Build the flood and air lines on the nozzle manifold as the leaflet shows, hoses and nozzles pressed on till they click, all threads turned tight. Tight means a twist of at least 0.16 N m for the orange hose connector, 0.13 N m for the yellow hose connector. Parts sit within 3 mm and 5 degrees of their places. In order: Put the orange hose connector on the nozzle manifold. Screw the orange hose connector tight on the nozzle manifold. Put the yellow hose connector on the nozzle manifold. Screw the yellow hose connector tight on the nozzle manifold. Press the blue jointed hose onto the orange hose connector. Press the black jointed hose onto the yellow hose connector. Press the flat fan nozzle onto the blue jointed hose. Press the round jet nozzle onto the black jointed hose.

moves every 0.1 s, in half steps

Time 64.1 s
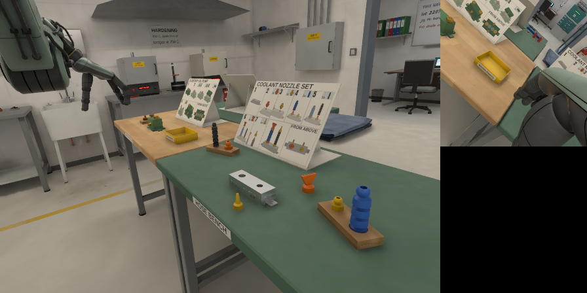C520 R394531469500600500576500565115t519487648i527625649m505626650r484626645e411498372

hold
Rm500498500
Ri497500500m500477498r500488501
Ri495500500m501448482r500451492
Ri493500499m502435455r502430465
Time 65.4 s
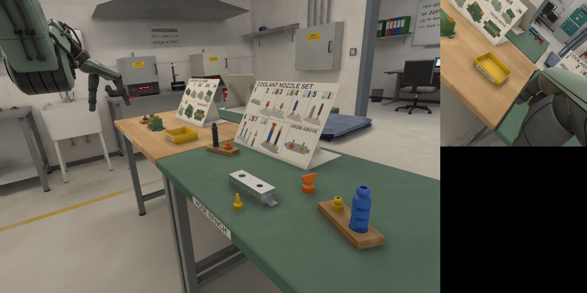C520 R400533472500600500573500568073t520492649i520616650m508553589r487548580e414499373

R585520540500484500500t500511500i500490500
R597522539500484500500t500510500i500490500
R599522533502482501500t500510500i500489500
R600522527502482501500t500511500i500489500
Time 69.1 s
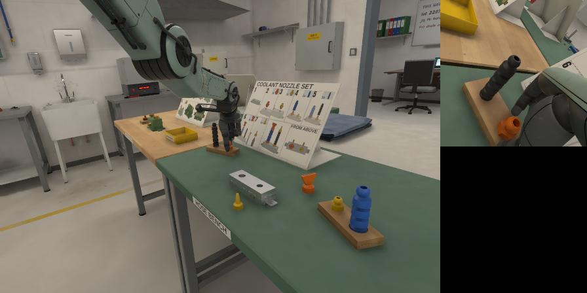C520 R504583482500600500519500598029t520523649i519589650m508553590r487548580e473497376

hold
hold
Rt500502500i500498500
Rt499505500i500494500
hold
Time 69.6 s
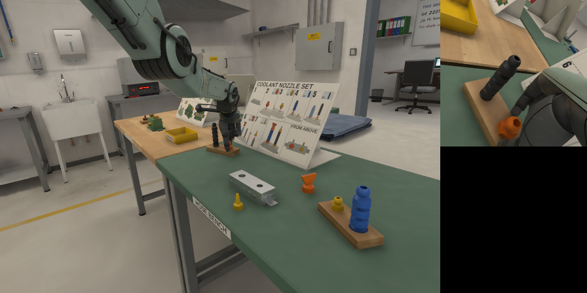C520 R504584482500600500519500598026t520525649i520588650m508553590r487548580e473497376

Rt500505500i501494500
Rt500504500i500494500
Rt500504500i500494500
Rt500504500i500494500
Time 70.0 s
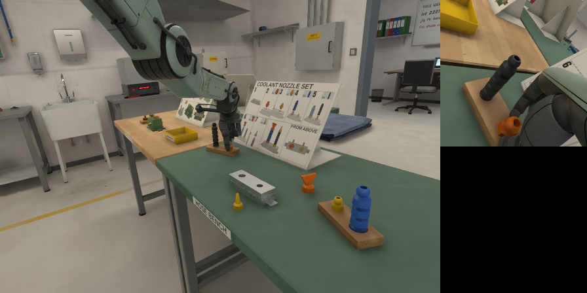C520 R504584482500600500519500598016t519531649i520579650m508552590r487548580e473497376

Rt500505500i501494500
Rt500501500i500498500
Rt500507498i501492498m500500499r500500498
Rt501514496i502485495m500499496r500500496
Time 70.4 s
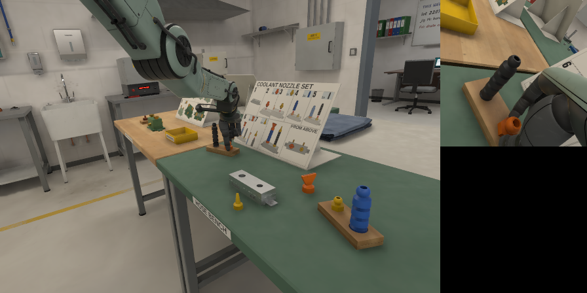C520 R504584482500600500519500598014t519532649i520578651m508553590r487548580e473497376

Rt502520494i503481493
R501498498i503482494m500500496r500500496
R501492498t502520495i503482495m500500496r500500497
R500484500m500500496r500500497
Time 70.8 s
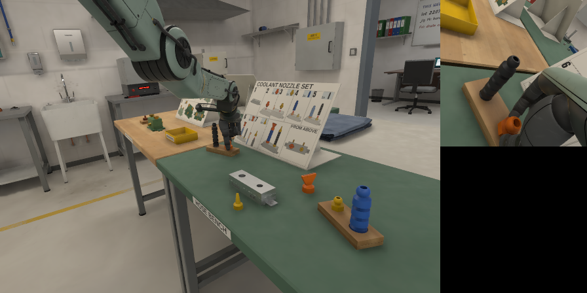C520 R504583482500600500519500598012t519533648i521577650m508552584r487548574e472498375

R499472502i503481494m500500496r500500497
R500462500
R500462500m500500496r500501497
R500470500
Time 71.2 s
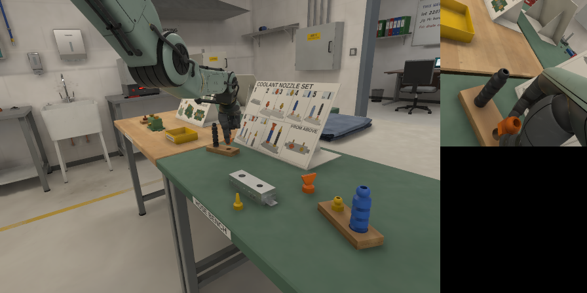C520 R504575482500600501519499598012t519533649i521576650m508552579r487549571e471501373

R500482500m500500497r500501497
R500494500m500501498r500501498
hold
Rm500502498r500502499
hold
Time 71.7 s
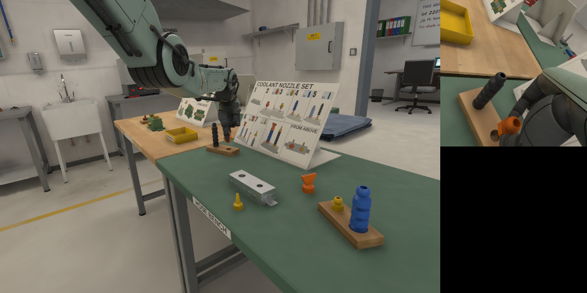C520 R504574482500600500519500598013t519533649i521576650m508553577r487550568e471501372

R500490500e499488502
R500472500e499472502
R500458500e500460500
R499458497e500458500
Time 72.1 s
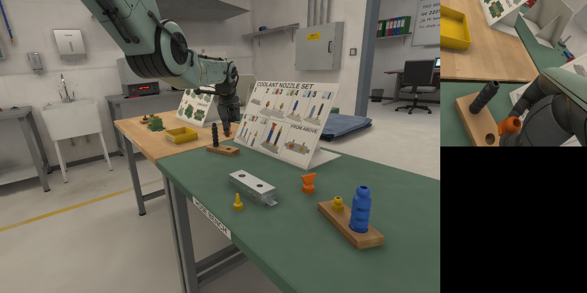C520 R504567482500600500519500598013t519533649i521576650m508554575r487552568e471496372

R501462498e499460502
R500476500e499472502
hold
R500500500
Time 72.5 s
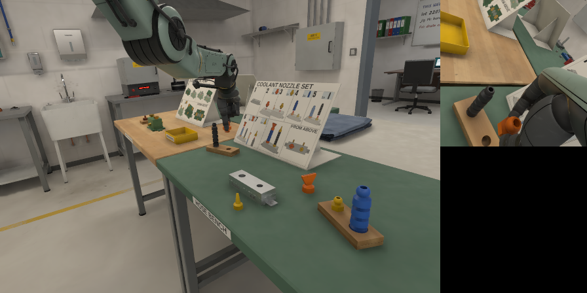C520 R504563482500600500519500598013t519533649i521576650m508554575r487552568e471490372

hold
hold
hold
R503500472500492500500
R505502445500484500500t503519495r500500499
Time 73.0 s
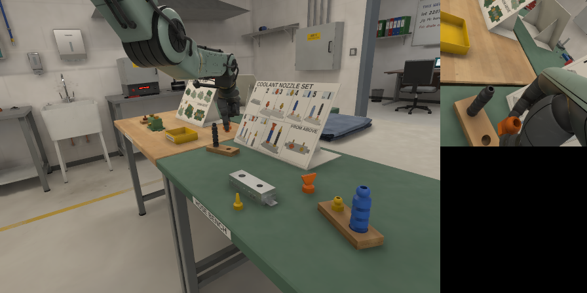C520 R504563480500600500517500599013t519533649i521576650m508554575r487552568e471492370

R508506421500478500500
R512504408500474500500
R512506403499472502500
R509506404497472501500
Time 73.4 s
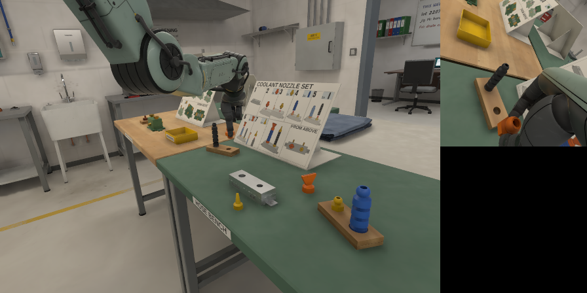C520 R506564461500600501498499600013t520533649i521576650m508554575r487551567e470503355

R509506404497472501500
R511506405497470501500
R511506405497470501500
R510506402497472501500
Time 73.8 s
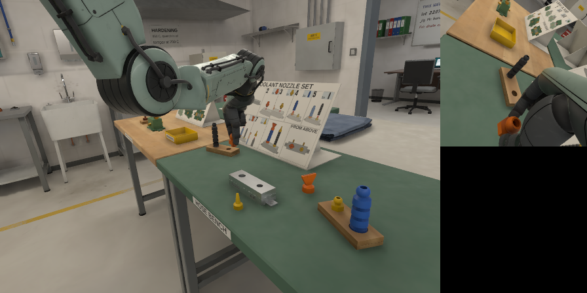C520 R508565440501600501476500597013t520533649i521576650m508554575r487551567e470509342

R510508402499472502500
R511508405499472502500
R511506414497474501500
R509504427497478501500
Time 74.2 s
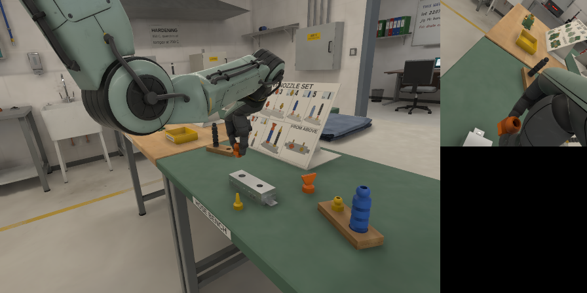C520 R511566419501600501457499590013t520533649i521576650m508554575r487551567e468513332

R506504443497482501500
R505502462497488501500
R503500481497494501500
hold
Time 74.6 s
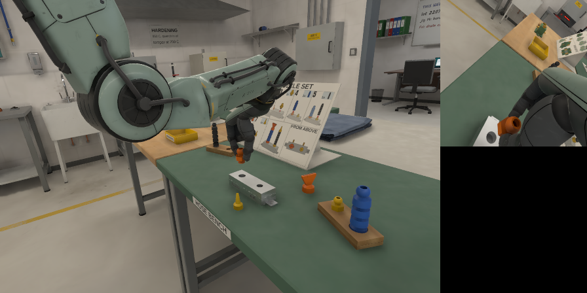C520 R512566410500600501449499586013t520533649i521576650m508554575r487551567e468513329

hold
hold
R500526500
R498550499
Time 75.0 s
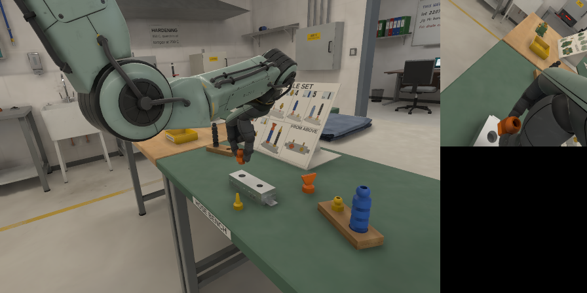C520 R512567410500600500449500586013t520533649i521576650m508554575r487551567e468513329

R498552499
R500540500498500499500
R500526500
R500514500
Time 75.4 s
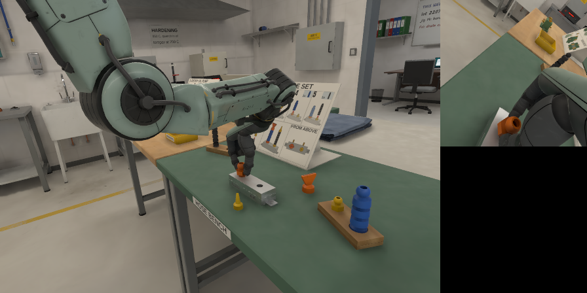C520 R511578410500600499449501586013t520533649i521576650m508554575r487551567e469513329

hold
hold
hold
R501500498500514500500
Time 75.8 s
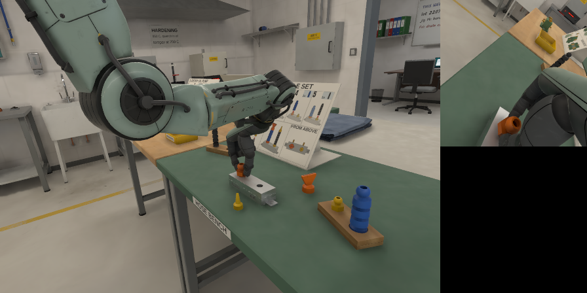C520 R511578410500600499449501586013t520533649i521576650m508554575r487551567e469513329

R501500498500532500500
R501500498500550500500
R501500498500564500500
R501500498501568498500
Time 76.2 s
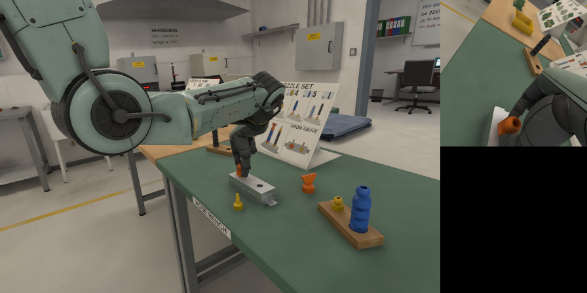C520 R512578410499600499482501598013t520533649i521576650m508554575r487551567e461516322

R501500498501562498500
R501500498501558498500
R501500498501556498500
R501500498501554498500
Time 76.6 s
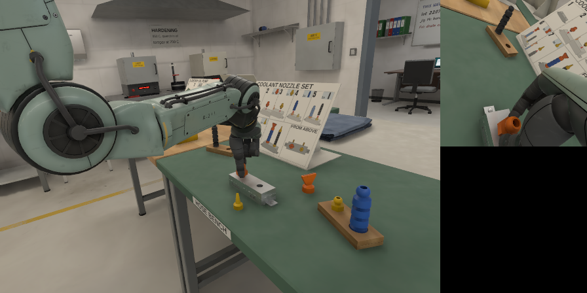C520 R512578410499600500527501596013t520533649i521576650m508554575r487551567e452518315

R501500498499550497500
R501500498498550499500
R501500498500550500500
R499500497501550498500
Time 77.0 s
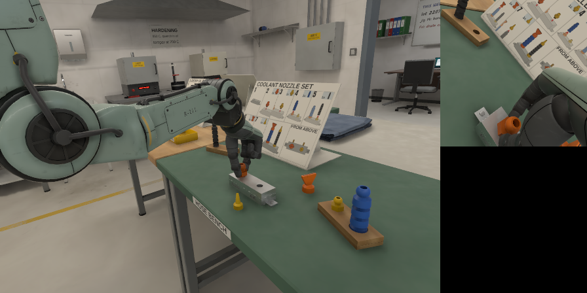C520 R512578410499600499562501578013t520533649i521576650m508554575r487551567e448518313

R499500497501550498500
R501500498500550500500
R501500498498550499500
R499500497498552499500
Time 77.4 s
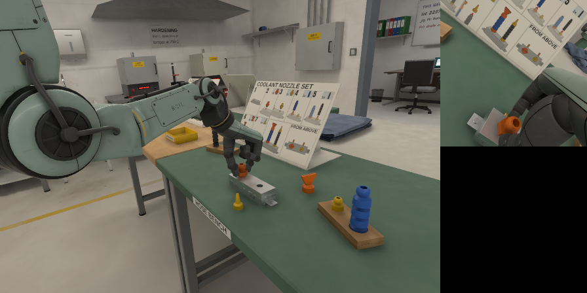C520 R512578410500600500585500553013t520533649i521576650m508554575r487551567e448518314

R499500497498558499500
R499500497500562500500
R499500497500564500500
R498500499498570499500
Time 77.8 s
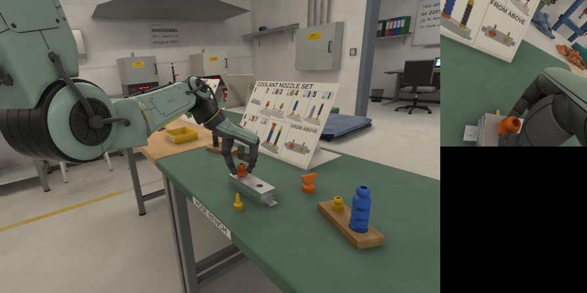C520 R512578409500600500600500504013t521533649i521576650m508554575r487551567e451517323

R498500499497574501500
R500500500497580501500
R500500500498584499500
R498500499500586500500
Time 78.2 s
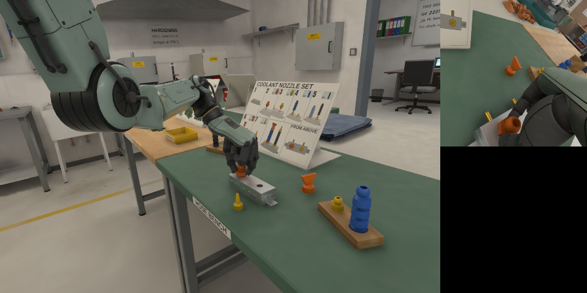C520 R511579409500600499588499453013t520533649i521576650m508554575r487551567e456512341

R498500499499586502500
R500500500499584502500
R500500500497576501500
R501500498497564501500
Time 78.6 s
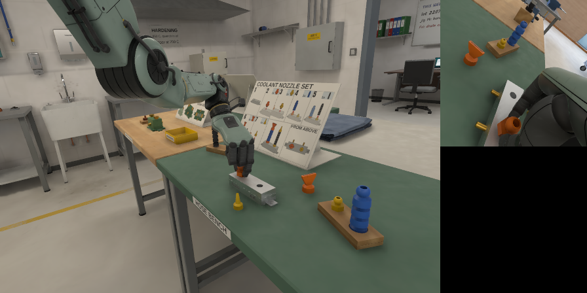C520 R511579409501600499536499407013t520533649i521576650m508554575r487551567e465502359

R499500497499540502500
hold
hold
Rt502517496i502485496
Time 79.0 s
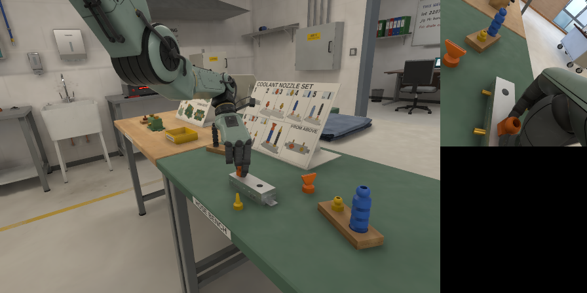C520 R511579409500600499519499402013t520532649i521576650m508554575r487551567e468498363

R501500498502498501500t501507498i501494498
R502498501502496501500t499500500i500501500
R503498504502488501500t500499500
R503498504502464501500i500501500
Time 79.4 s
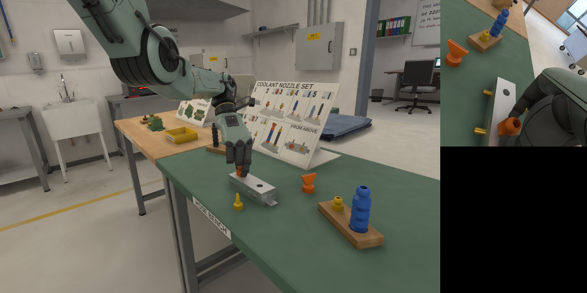C520 R511578409499600499523499403016t519530649i521578650m508554575r487551567e468499362

R501500503501440498500
R499500502501426498500t500498500i500501500
R500500500500418500500t500494500i499506500m500499503r500499502
R500502500500414500500t500492499i499509499m500498508r500498506
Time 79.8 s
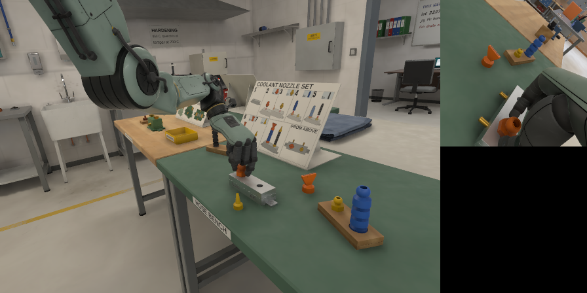C520 R511578410499600499569500428020t520529649i520581650m508554576r487551567e459508349

R500502500503412499500t500495500i499509499m500498509r500499508
R500500500503414499500t500499500i500504500m500499509r500499507
R498500499503418499500i500500501m500500506r500499506
R500500500503422499500i500498500m500500504r500499505
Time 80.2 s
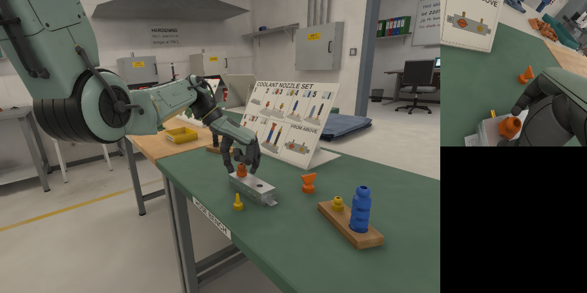C520 R511578410499600499599501484027t520524649i520589650m508552587r487549576e452516330

R500500500503428499500r500499503
R500500500503434499500m500500502
R500500500503440499500
R500500500503442499500
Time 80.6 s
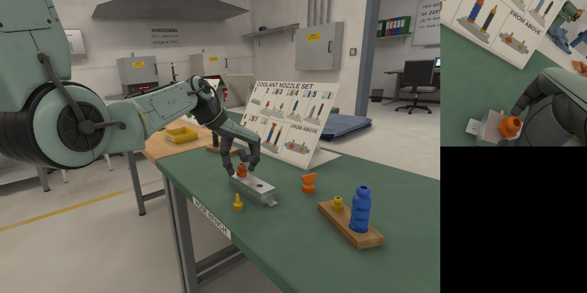C520 R511578410500600499594501535026t520525649i520587650m508552589r487548579e449518317

R500500500502444501500
R501500498502448501500
R502500501502450501500
R502500501502450501500
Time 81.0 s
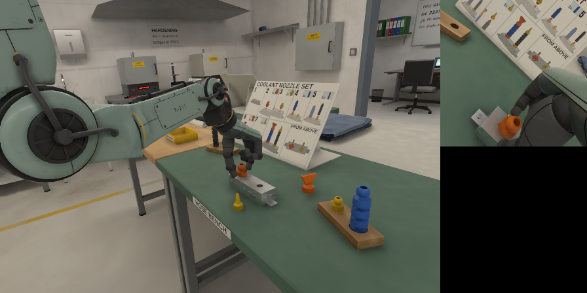C520 R511578410500600499571501570026t520525649i520587650m508552590r487548579e448518312

R500500500502452501500
R501500498502452501500
R501500498502450501500
R500500500500450500500
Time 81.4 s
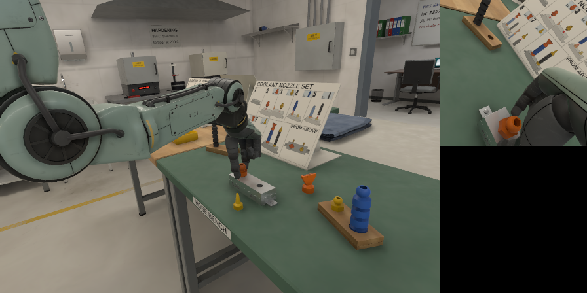C520 R511578409500600500540500592026t520525649i520587650m508552590r487548579e449518313

R502500501500448500500
R502500501499446502500
R500500500499442502500
R500500500499440502500
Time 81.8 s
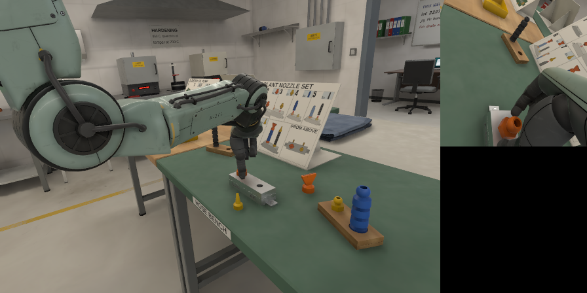C520 R511578410501600500499500600026t520525649i520587650m508552590r487548579e456517318

R500500500499434502500
R503500499499428502500
R503500499499422502500
R500500500499418502500
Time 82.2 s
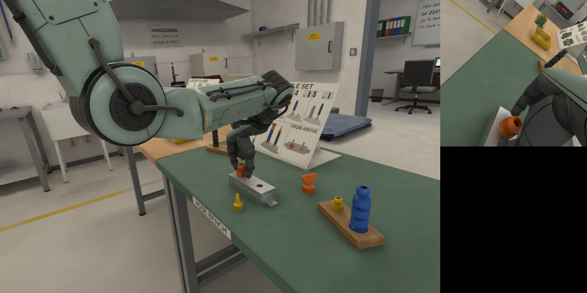C520 R511578409501600500447500585026t520525649i520587650m508552590r487548579e468513329

R500500500497414501500
R500498500497420501500
R500498500497432501500
R500498500497456501500
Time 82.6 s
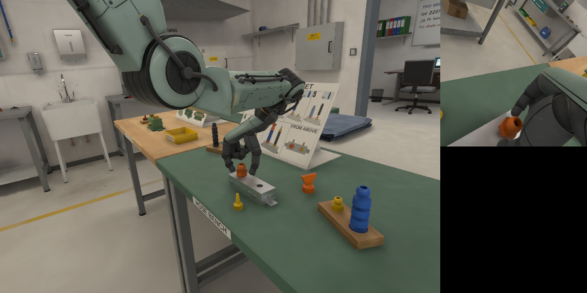C520 R511578410501600501408500540026t520525649i520587650m508552590r487548579e481505342

R500498500497482501500
hold
hold
R500502500500492500500t500501500
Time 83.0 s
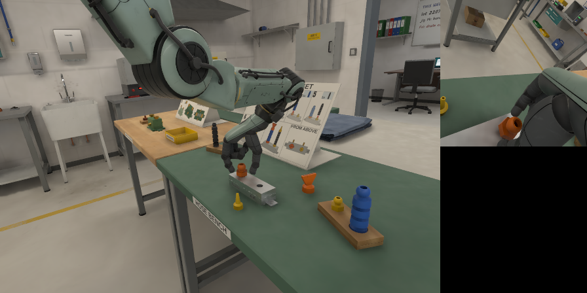C520 R511578410500600500405500533026t520525649i520587650m508552590r487548579e483503345

R500504500500482500500t500504500i500497500
R500502500498482499500t500505500i500496500
R500500500498486499500t499505500
R500500500500488500500t499504500i500496500
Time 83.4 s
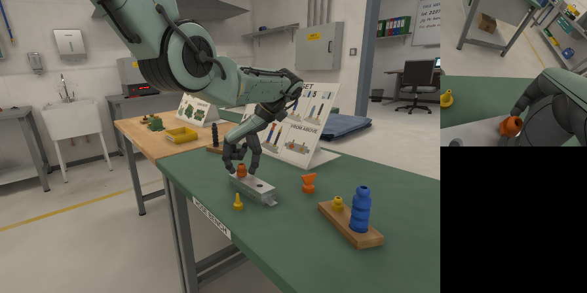C520 R511579410500600500402500521020t520529649i520584650m508552590r487548579e484501348

R498500499500492500500t499504500i500496500
Rt500504500i500496500
R502500501500504500500t500505500i500496500
R502500501500526500500t501500500i500496500
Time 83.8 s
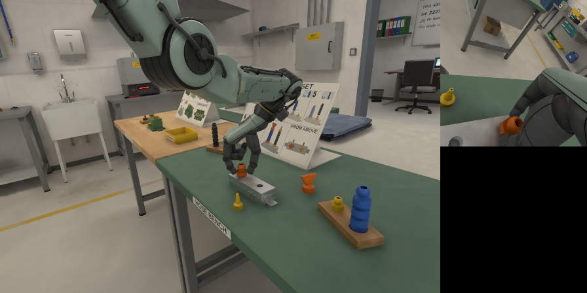C520 R511579410500600500402500518014t519533649i520581650m508552590r487548579e485500349

R500500500500550500500t500502499i500498499
R498500499500572500500t501509498i502490498m500500497r500500498
R501500498500586500500t502518495i503485495m500499496r500500496
R501500498503588499500t503519495i503482495
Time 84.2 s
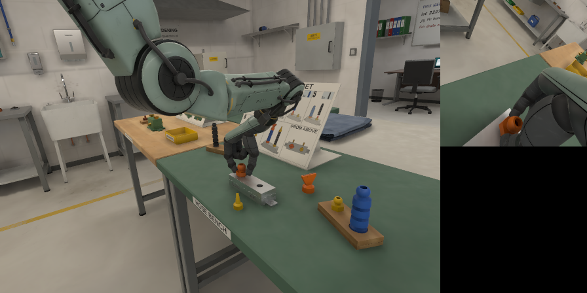C520 R511579410500600499418501558012t519534649i521579650m508552588r487548578e476509337

R500500500503586499500t503519495i502482495m500500496r500500496
R498498499501582498500m500500496r500500497
R498500499501576498500m500500496r500500497
R500500500501572498500m500500496r500501497
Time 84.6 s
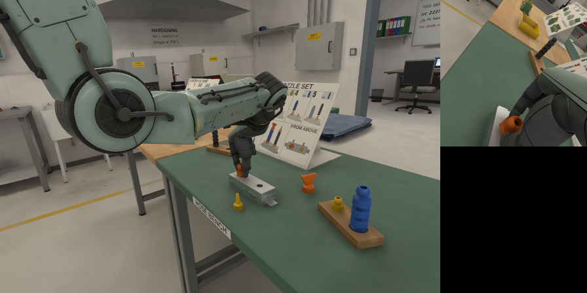C520 R511579410500600499469501595011t519535648i520579650m508552583r487548573e462516323

R500500500501566498500
R500500500501558498500m500500496r500501497
R500500500501554498500
R500500500501554498500m500501497r500501497
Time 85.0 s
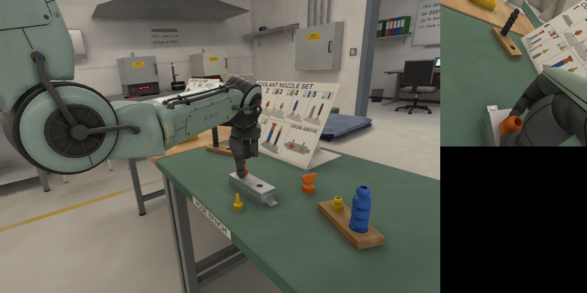C520 R511579410499600499522501597011t519535649i520579650m508552578r487550570e452518315

R500500500501552498500
R500500500499550497500
R500498500499548497500m500502499r499502499
R502500501501548498500
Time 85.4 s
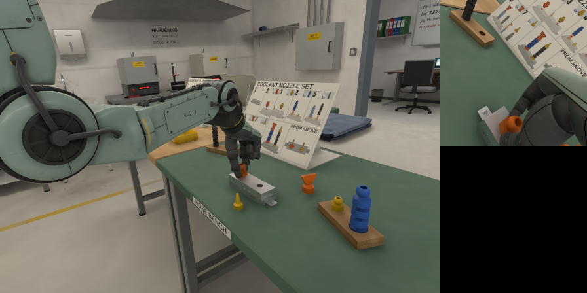C520 R511579410500600499558501582011t520535649i520579650m508553576r487551568e448518312

R503500499500550500500
R501498498500550500500
R500500500500550500500
R500500500500550500500
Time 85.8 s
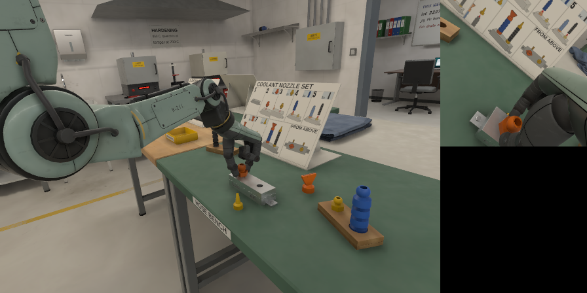C520 R511579410500600500581500558012t520535649i520579650m508554576r486552567e448518313

R501500498498554499500
R501500498498560499500
R500500500500562500500
R502500501500566500500
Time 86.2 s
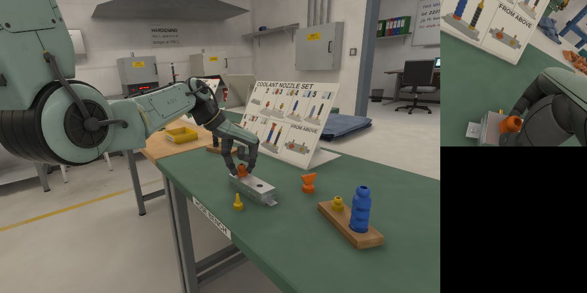C520 R511579410500600500599500512012t520535649i520579650m508554576r486552567e450517321

R503500499497574501500
R503500499497578501500
R500500500497582501500
R501500498497586501500
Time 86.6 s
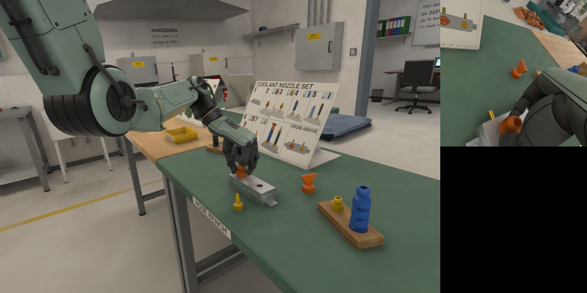C520 R511579410500600500592500462012t520535649i520578650m508554576r486552567e455513338

R503500499499588502500
R501500498499586502500
R501500498497582501500
R501500498499572502500
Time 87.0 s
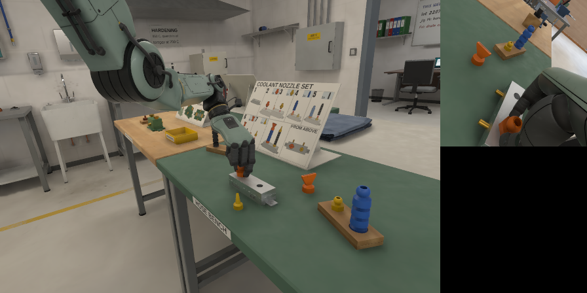C520 R511579410501600500543500410012t520535649i520578650m508554576r486552567e464503357

R501500498499556502500
R502498496498530504500
hold
hold
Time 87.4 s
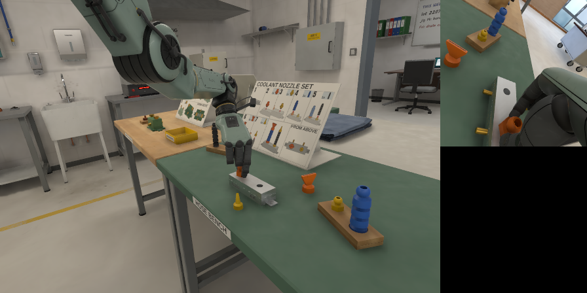C520 R511579410501600499518499402013t519534649i520578650m508554576r486552567e469498364

R499500497502498501500t501517495i502485495
R501500498502496501500t500508498i501493498
R501498498499494502500t500499500i500501500
R501498498499490502500
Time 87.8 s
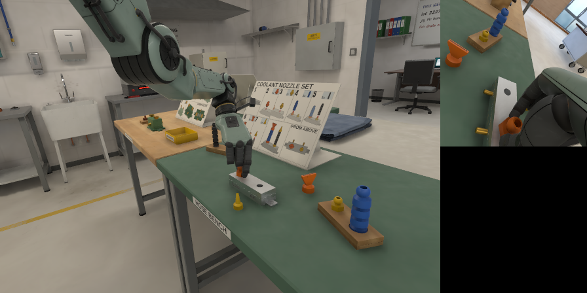C520 R511579410501600499520499402014t519532649i520578650m508554576r486552567e468498363

R500498500501466503500i500501500
R498500499502440501500t500501500i500501500
R496502498500424500500t500499500i500502500
R498502499500418500500t500494500i499506500m500499502r500499502
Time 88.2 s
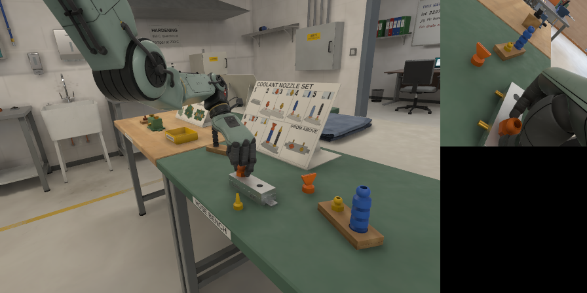C520 R511578410500600499556499417017t520531649i520580650m508554576r486552567e461506354

R498502499502414501500t499492499i499509500m500499506r501497507
R500502500502412501500t499492499m500500507r501497508
R501502498501414498500t500497499i500502500m500500507r501498508
R498500499503418499500t500501500m499500507r500499506
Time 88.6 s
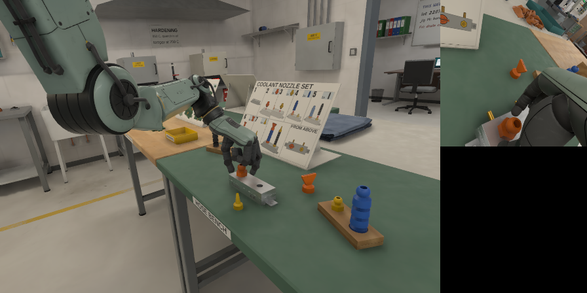C520 R511579410499600499595500469029t519523648i519589650m508554583r487549575e454514335

R498500499503422499500m499499506
R500500500503426499500r500500502
R500502500502432501500m500500502r500500501
R500500500502438501500
